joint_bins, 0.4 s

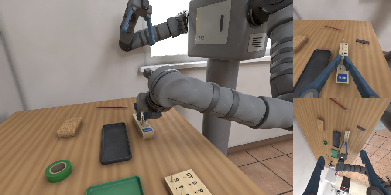R joints 66 34 -32 135 -149 141 -67, 413 -97 1141, 32 42 -85, -93 -4 -37, 124. L joints 28 26 -27 97 -130 103 -104, 492 60 863, -8 -77 -63, -96 23 -16, 9. Camera 729 560 1128, -43 -84 -33, -88 47 -5

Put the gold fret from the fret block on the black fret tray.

128 128 128 128 128 128 128 255 128 128 128 128 128 128 128 0
